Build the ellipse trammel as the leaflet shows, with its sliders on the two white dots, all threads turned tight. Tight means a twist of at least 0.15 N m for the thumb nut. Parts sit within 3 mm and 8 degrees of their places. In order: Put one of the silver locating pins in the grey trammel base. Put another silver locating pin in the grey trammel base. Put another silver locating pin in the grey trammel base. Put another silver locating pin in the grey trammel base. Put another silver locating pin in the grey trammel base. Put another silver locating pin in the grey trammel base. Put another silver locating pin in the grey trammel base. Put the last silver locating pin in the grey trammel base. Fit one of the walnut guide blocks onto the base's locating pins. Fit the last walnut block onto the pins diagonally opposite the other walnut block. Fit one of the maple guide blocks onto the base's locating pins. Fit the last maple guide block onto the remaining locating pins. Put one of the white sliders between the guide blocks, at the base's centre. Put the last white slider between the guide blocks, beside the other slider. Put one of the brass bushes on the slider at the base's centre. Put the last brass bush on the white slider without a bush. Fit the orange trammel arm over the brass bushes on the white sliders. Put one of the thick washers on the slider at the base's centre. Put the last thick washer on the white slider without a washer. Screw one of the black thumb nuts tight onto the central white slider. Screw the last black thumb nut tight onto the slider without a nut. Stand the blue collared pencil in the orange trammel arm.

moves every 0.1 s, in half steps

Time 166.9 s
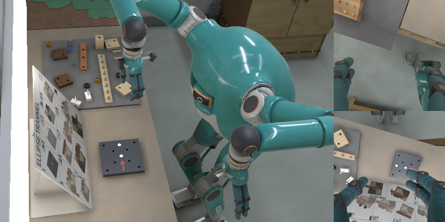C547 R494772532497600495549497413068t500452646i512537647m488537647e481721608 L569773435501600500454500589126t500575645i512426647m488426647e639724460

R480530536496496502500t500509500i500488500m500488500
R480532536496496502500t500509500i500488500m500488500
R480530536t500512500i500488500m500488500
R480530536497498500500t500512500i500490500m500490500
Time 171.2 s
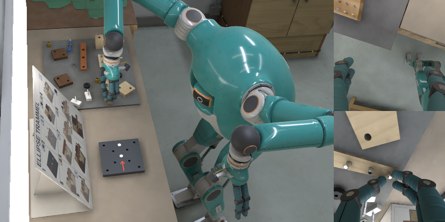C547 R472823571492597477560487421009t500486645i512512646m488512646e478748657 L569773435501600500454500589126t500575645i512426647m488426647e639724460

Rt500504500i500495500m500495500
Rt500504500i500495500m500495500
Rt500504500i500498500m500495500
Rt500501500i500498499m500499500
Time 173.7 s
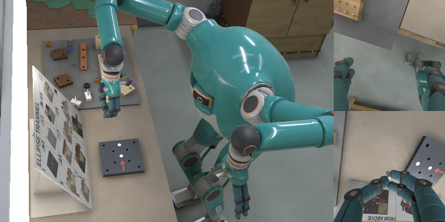C547 R476810534494597477560485421000t500491645i512509647m488503645e470742621 L569773435501600500454500589126t500575645i512426647m488426647e639724460

R509496397e505506402
R510494396497500500500e514504401
R510494396e520508403
R509496397498500499500e525514403
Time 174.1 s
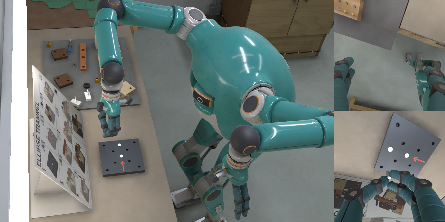C547 R478809510494597477560485421000t500491645i512509647m488503645e473744598 L569773435501600500454500589126t500575645i512426647m488426647e639725460

R508500399e533512407
R508510407
R506524429497500500500
R502536452
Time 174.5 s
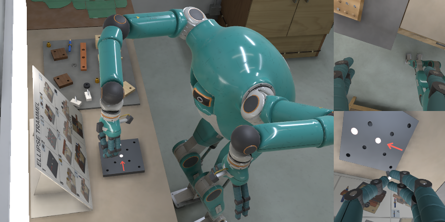C547 R480811491495597476560484421000t500491645i512509647m488503645e480748579 L569773435501600500454500589126t500575645i512426647m488426647e639724460

R500536476
R499532492
R500520500
R500506500
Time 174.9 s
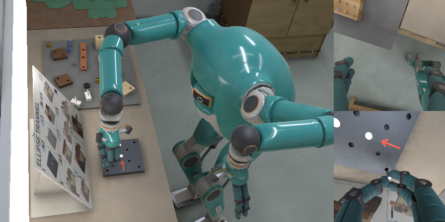C547 R480817487495597476560483422000t500491645i512509647m488503645e481753576 L569773435501600500454500589126t500575645i512426647m488426647e639724460

hold
hold
hold
R498506499
R497512497
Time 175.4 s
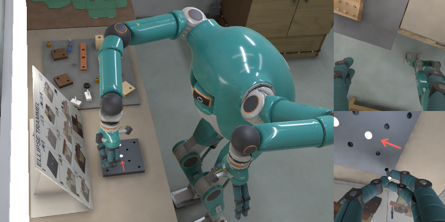C547 R479818487495597476560483422000t500491645i512509647m488503645e481753576 L569773435501600500454500589126t500575645i512426647m488426647e639724460

R497516497
R498514499
hold
R500502500
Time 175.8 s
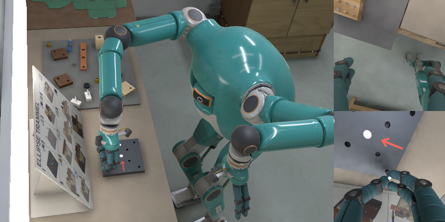C547 R479821487495597476560483422000t500491645i512509647m488503645e481755576 L569773435501600500454500589126t500575645i512426647m488426647e639724460

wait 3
R497502500
R497504500
R500504500
R500506500
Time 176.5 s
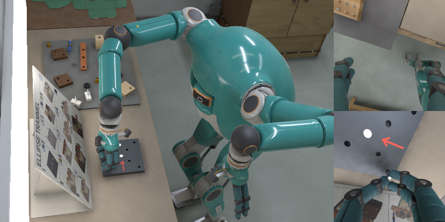C547 R479821487495597475560483422000t500491645i512509647m488503645e481755576 L569773435501600500454500589126t500575645i512426647m488426647e639724460

R500506500
R500506500
R500504500t500502500i500493498
hold
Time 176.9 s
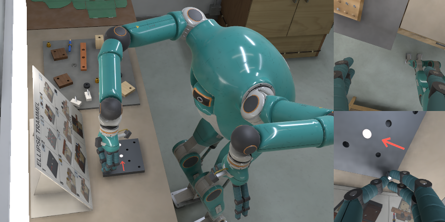C547 R479822487495597475560483422000t500491645i512508647m488503645e481756576 L569773435501600500454500589126t500575645i512426647m488426647e639724460

hold
hold
hold
R500504500
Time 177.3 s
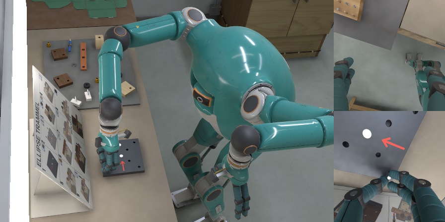C547 R479822487495597475560483422000t500490646i512508647m488503645e481756576 L569773435501600500454500589126t500575645i512426647m488426647e639724460

R500508500i500496498
Rt500501499i500499499
Rt500499500i500501500m500501500
Rt500497500i500502500m500503500
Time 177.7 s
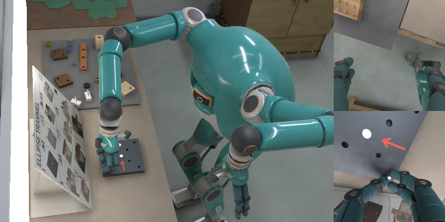C547 R479823487495597475560483422000t500490645i512509647m488503645e481756576 L569773435501600500454500589126t500575645i512426647m488426647e639724460

Rt500496501i500503500m500504500
Rt500494500i500504499m500505500
Rt500491501i500507500m500509501
Rt500490500i500505499m500509501
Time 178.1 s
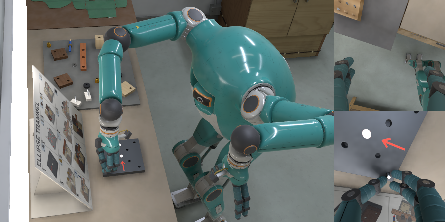C547 R479823487495597475560483422007t500487645i512513647m488509645e481756576 L569773435501600500454500589126t500575645i512426647m488426647e639724460

Rt500491501i500503500
Rt500492501
hold
hold
hold
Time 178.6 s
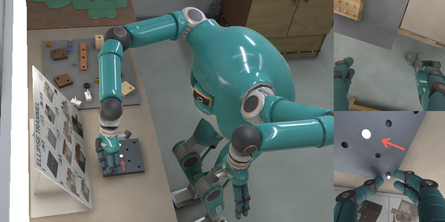C547 R479823487495597475560483422018t500480645i512516647m488515646e481756576 L569773435501600500454500589126t500575645i512426647m488426647e639724460

R499486502t500496502
R499466504t500497502e500476506
R497452521t500503501e492464522
R496452544t500505499e479464546
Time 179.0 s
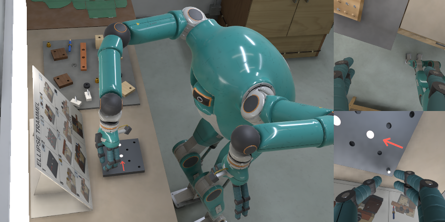C547 R479817489495597476560483422021t500478646i512516647m488515646e480752578 L569773435501600500454500589126t500575645i512426647m488426647e639724460

R494464571t500505499e469466570
R492474593502500501500
R491486603
R491494606
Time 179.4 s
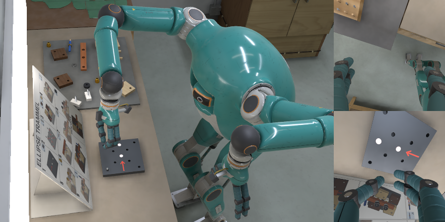C547 R477811508494597476560484422016t500482646i512516647m488516646e473745596 L569773435500600500454500589126t500575645i512426647m488426647e639724460

R490496607e480486604
R488496606502500501500e489482602
R488496606
R490496607503500500500
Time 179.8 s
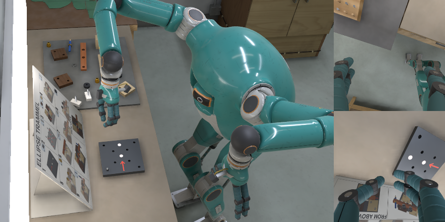C547 R475810531493597476560484422016t500482645i512516647m488516646e470743619 L569773435500600500454500589126t500575645i512426647m488426647e639725460

R490494607503500500500
R491496606e516496604
R491496606502500501500e526492604
R491498606
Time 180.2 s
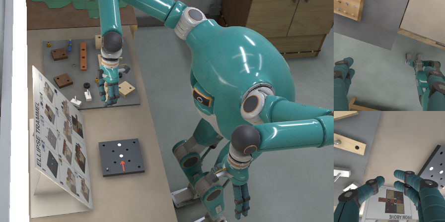C547 R473809555492597476560485421016t500482645i512516647m488515646e474742643 L569773435500600500454500589126t500575645i512426647m488426647e639724460

R491502603
R490508597503500500500
R493520579
R494534556
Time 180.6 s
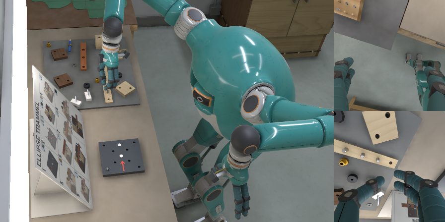C547 R471811576492597477560486421016t500482645i512516647m488515646e483744663 L569773435500600500454500589126t500575645i512426647m488426647e639724460

R495538530
R499534510
R502520501
R500506500
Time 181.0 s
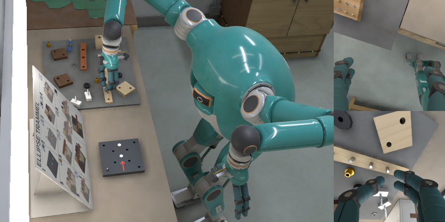C547 R471817580492597477560486421016t500482645i512516647m488515646e484746666 L569773435501600500454500589126t500575645i512426647m488426647e639724460

hold
hold
hold
R498512499
R498524499
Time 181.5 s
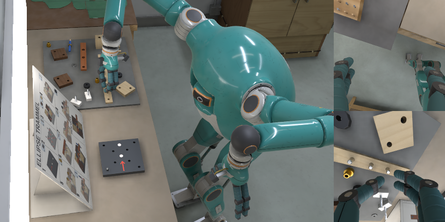C547 R470819580492597477560486421016t500482645i512516647m488515646e484746666 L569773435501600500454500589126t500575645i512426647m488426647e639724460

R500526500
R500520500
R500512500
hold
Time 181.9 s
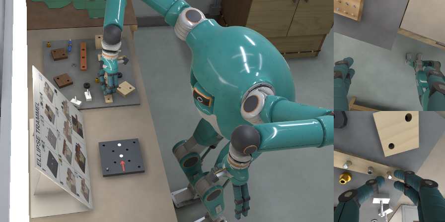C547 R470823580492597477560486421016t500483645i512516647m488515646e483748665 L569773435501600500454500589126t500575645i512426647m488426647e639724460

Rt500504500i500495499m500496500
hold
Rt500504500i500495500m500496500
Rt500504500i500496500m500495500
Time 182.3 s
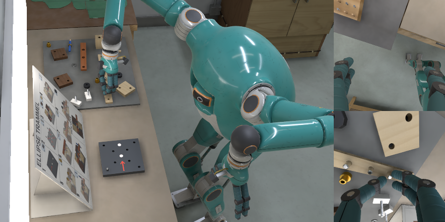C547 R470823580492597477560487421007t500487645i512512646m488512646e483748665 L569773435501600500454500589126t500575645i512426647m488426647e639724460

Rt500504500i500496500
Rt500504500i500495500m500495500
Rt500504500i500495500m500495500
Rt500499500i500499500m500500499
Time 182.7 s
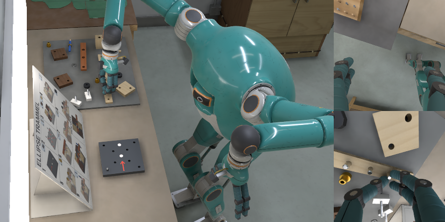C547 R470823580492597477560486421000t500490646i512509647m488506647e483748665 L569773435501600500454500589126t500575645i512426647m488426647e639724460

Rt500503499i500497498m500499499
Rt500503498m500499499
Rt500505498i500496498
hold
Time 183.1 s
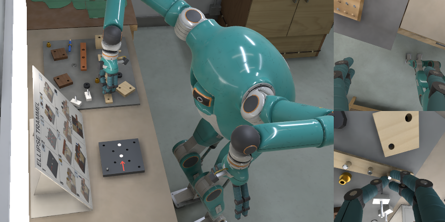C547 R470823580492597477560486421000t500491645i512509647m488506645e483748665 L569773435501600500454500589126t500575645i512426647m488426647e639724460

Rt500503499m500499500
Ri500495498
hold
R500498500
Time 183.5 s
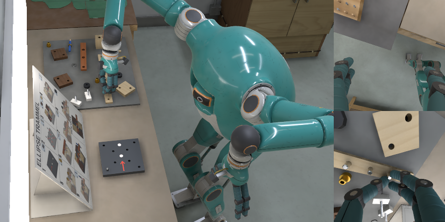C547 R470823580492597477560486421000t500491645i512509647m488505645e483748665 L569773435501600500454500589126t500575645i512426647m488426647e639724460

R500490500
R501480498
R501466493
R503456484e499482489
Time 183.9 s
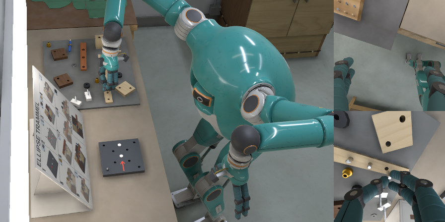C547 R471817579492597477560486421000t500491645i512509647m488505645e484747666 L569773435501600500454500589126t500575645i512426647m488426647e639724460

R508460457e483478464
R512468431
R514480410
R516492398498500499500
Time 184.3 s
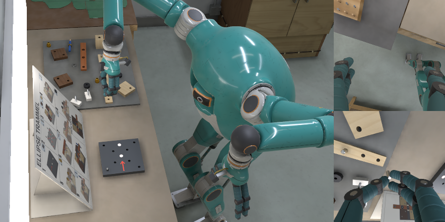C547 R473811562493597477560486421000t500491645i512509647m488505645e477743653 L569773435501600500454500589126t500575645i512426647m488426647e639724460

R518496397
R518496397498500499500e474494396
R519496395e482492395
R519498395498500499500e488502397
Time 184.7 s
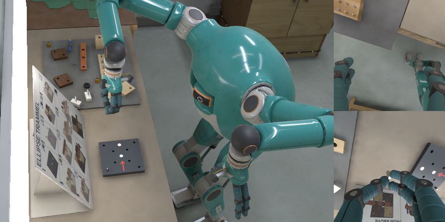C547 R477811539494597477560485421000t500491645i512509647m488505645e471742629 L569773435501600500454500589126t500575645i512426647m488426647e639724460

R518498397498500499500e496504397
R518498397498500499500e504502400
R518498397498500499500e510506403
R518498397e517508404
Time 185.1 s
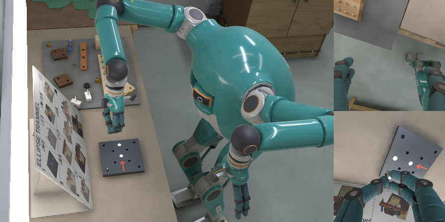C547 R481810519495597477560484421000t500491645i512509647m488505645e471743606 L569772435501600500454500589126t500575645i512426647m488426647e639724460

R518504399498500499500e521514408
R517510407e526514414
R513524427497500500500
R508538451497500500500
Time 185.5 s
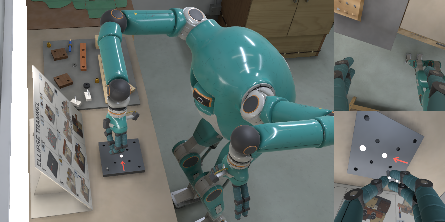C547 R485814498496597476560484421000t500491645i512509647m488505645e477747587 L569773435501600500454500589126t500575645i512426647m488426647e639724460

R502538476
R501532493
R500518500
R500506500
